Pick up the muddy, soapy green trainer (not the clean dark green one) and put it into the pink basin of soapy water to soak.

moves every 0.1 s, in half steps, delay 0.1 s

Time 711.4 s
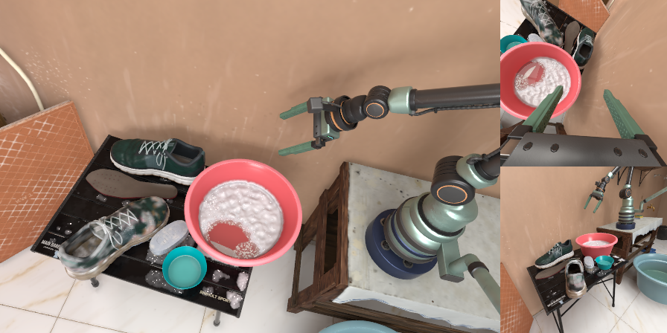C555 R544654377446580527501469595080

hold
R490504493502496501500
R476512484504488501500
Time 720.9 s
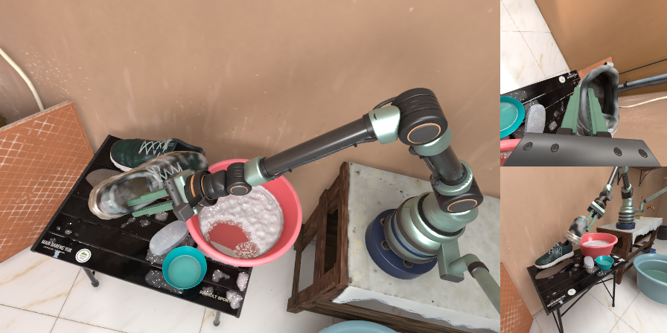C555 R468666329417556498456438565013

R573508529476522503500
R570514530476522503500
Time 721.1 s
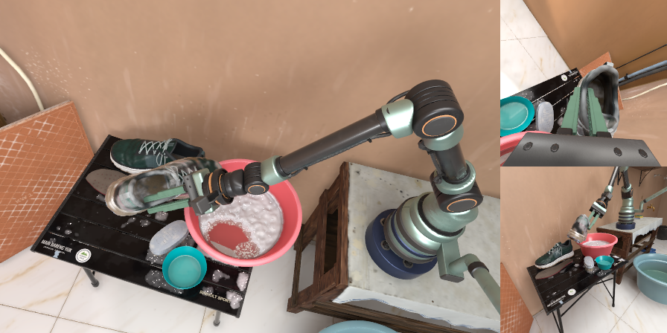C555 R476667332416555499463444574013

R570520530477522505500
R570528530477522505500
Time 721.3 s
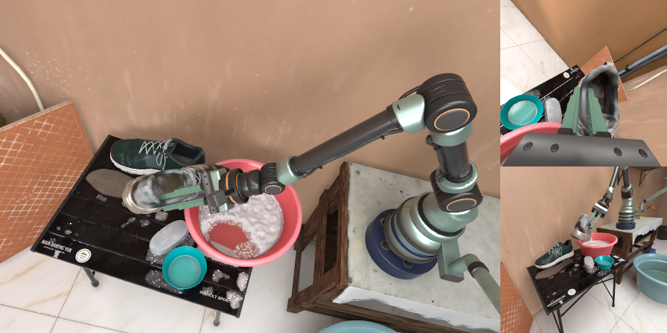C555 R483668334416554501469451581013

R571532528477522505500
R565534527477520505500
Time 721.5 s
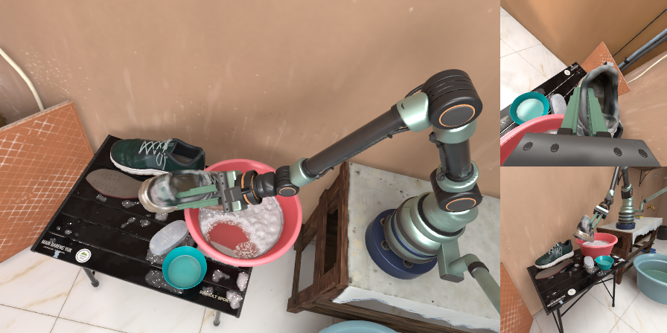C555 R491671337414552502477458588013

R561538527480520504500
R553538525484516503500
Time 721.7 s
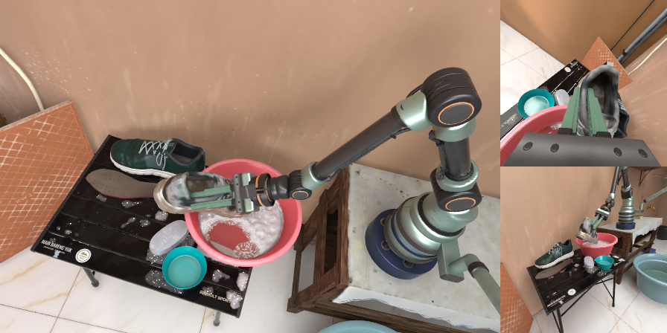C555 R498674339413550504484465592013

R546536521486514504500
R539534516488512505494
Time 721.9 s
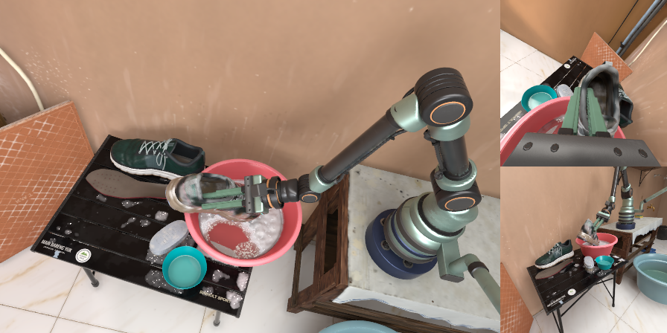C555 R503678342413549506491471595011

R533530515491510503494
R526526512493508502494
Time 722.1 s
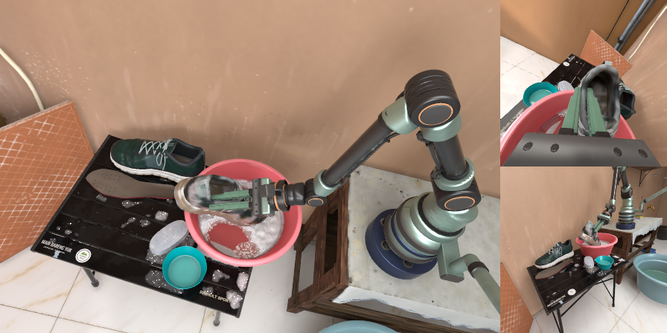C555 R508682343412548507495476597011

R518522510496506501500
R511516505497504501500
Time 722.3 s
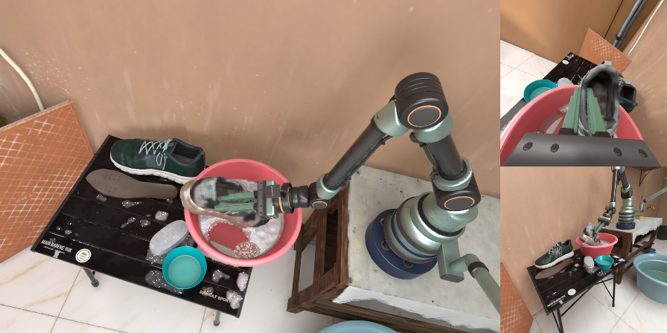C555 R510685344412547508498479598011

R508512500
hold
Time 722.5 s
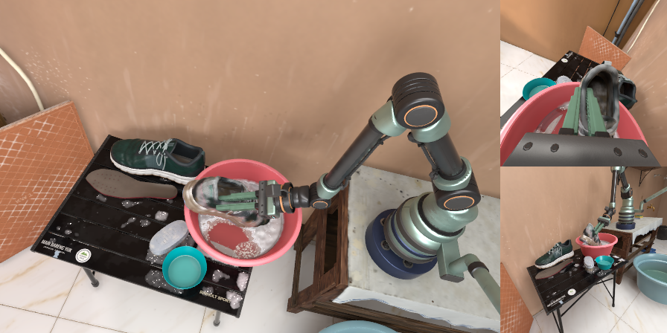C555 R511686345413548509499480598010

R507512498
hold
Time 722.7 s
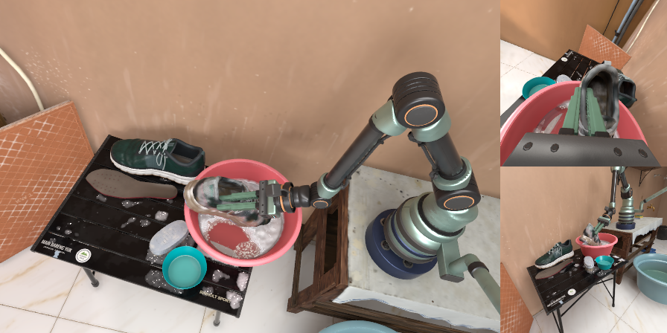C555 R511686346413549509499480598010

hold
R500500500502500501500
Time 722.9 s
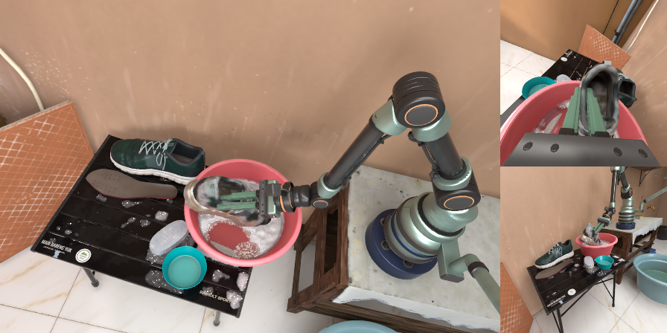C555 R511686346413549509499480598010

hold
hold
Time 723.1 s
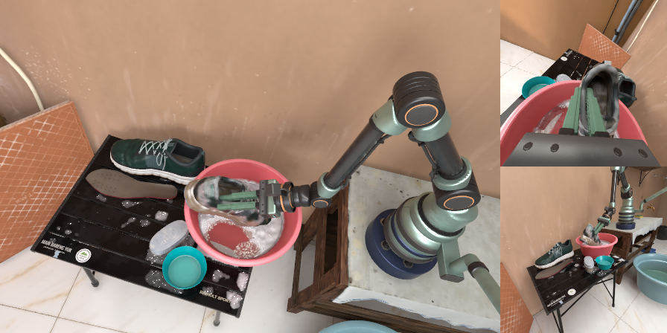C555 R512686346414550509499480598010

hold
hold
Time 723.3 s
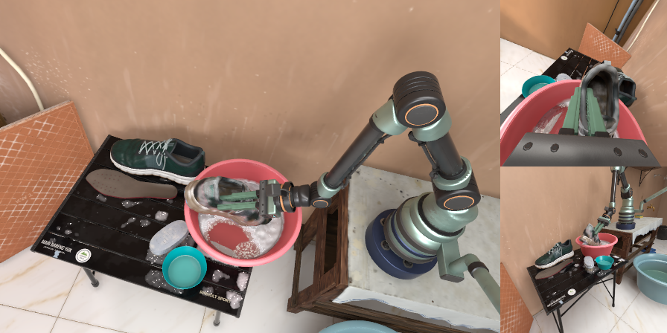C555 R512686346414550509499480598010

hold
hold
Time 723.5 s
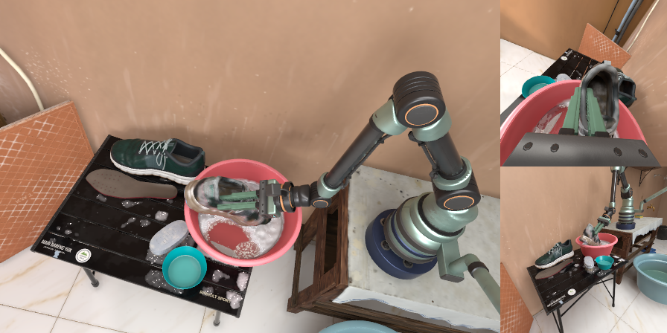C555 R512686346414549509499480598010

R500500500499500502530
R501504496499500504500
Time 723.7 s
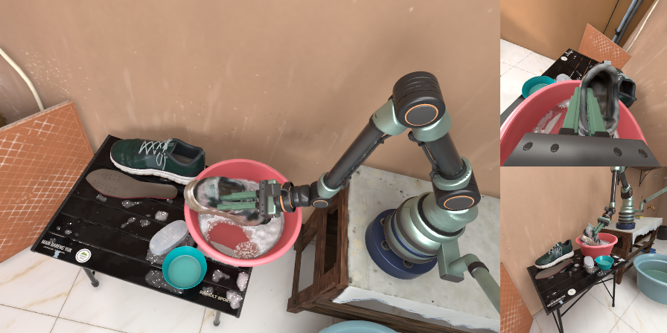C555 R512686346413549509499480598010

R502508494496500507500
hold
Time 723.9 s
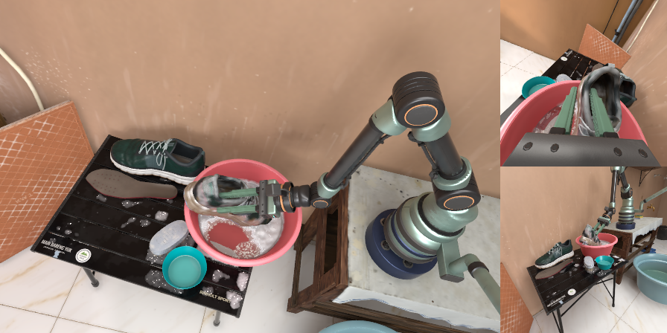C555 R512686346413549509499480598039

R503502499
R509494499501500498500
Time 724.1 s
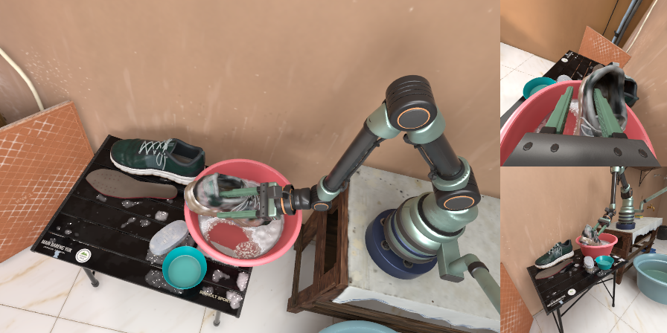C555 R512687345412547509500481598040

R517488499500500494500
R526478498499500491500
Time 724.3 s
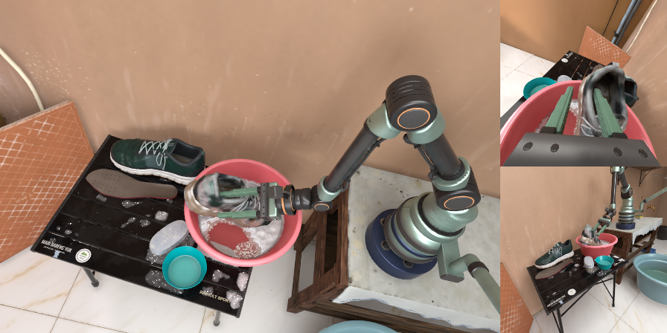C555 R512687345412547509500481598040

R532468498499500489500
R537458497498500485500
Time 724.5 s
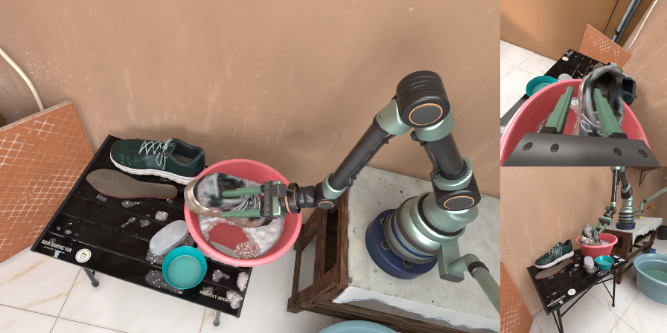C555 R515685345414550509499482598040

R530458499497500482500
R517474499498500487500
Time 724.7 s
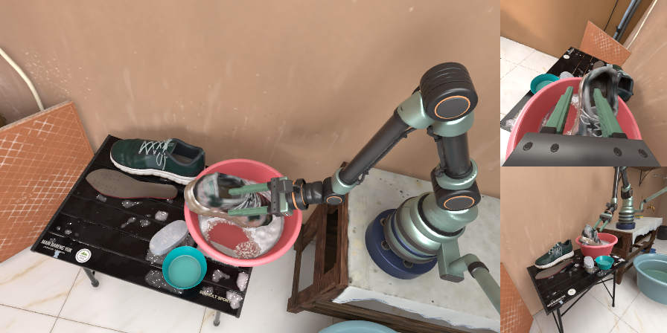C555 R519681345416554509498482598040

R506490500
hold
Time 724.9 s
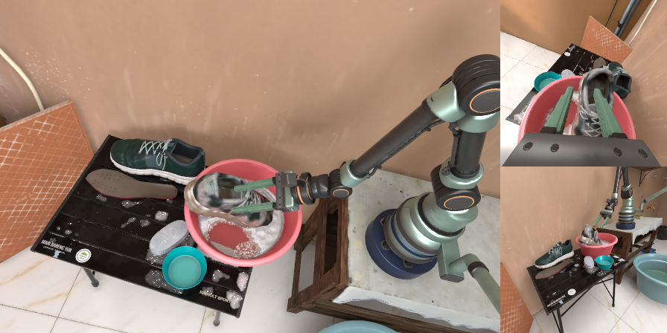C555 R521677344419559508498483599040

hold
hold
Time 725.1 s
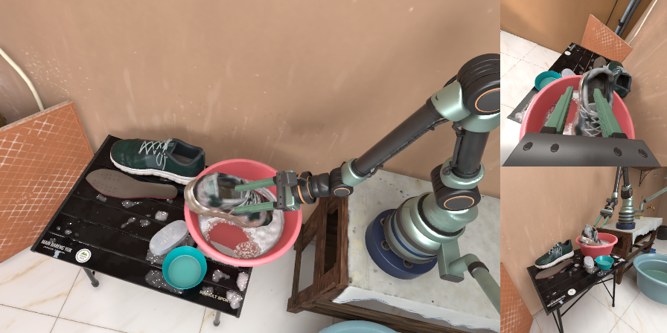C555 R521677344420559508498483599040

hold
R499502497
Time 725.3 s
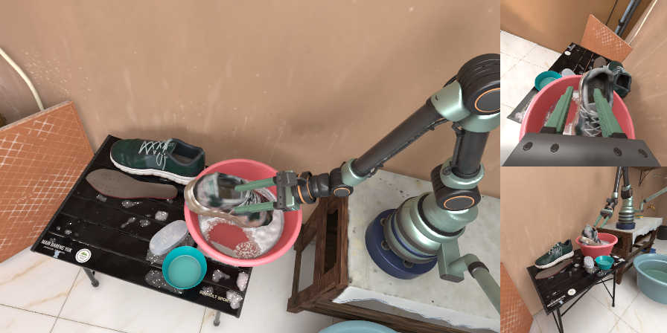C555 R521677344420559508498483599040

R499502496
hold
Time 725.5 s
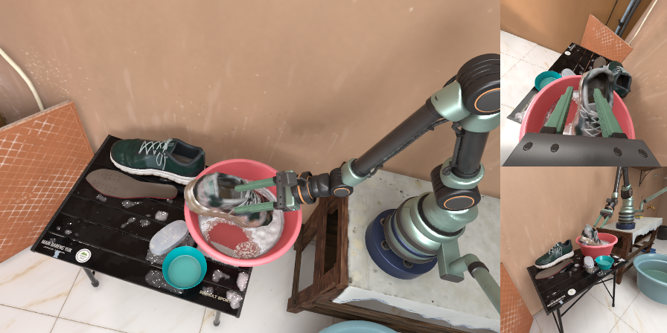C555 R521677344420559508498483599040

hold
R503480499500500492508
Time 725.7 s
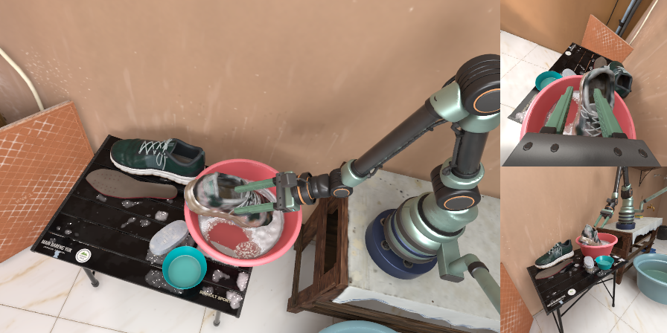C555 R521677344420559508497483599040

R503458499499498483530
R503432499501498477500
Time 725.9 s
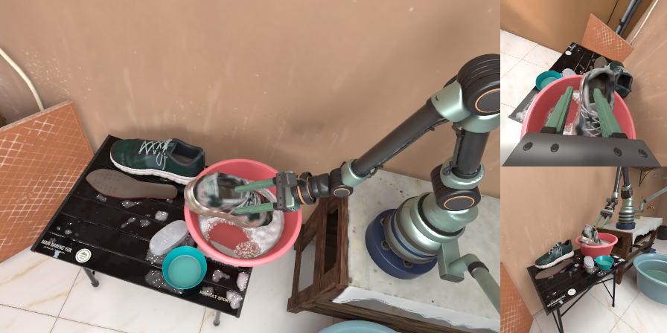C555 R521676344421561508497483599042

R504420499501498475510
R504424499500498481500
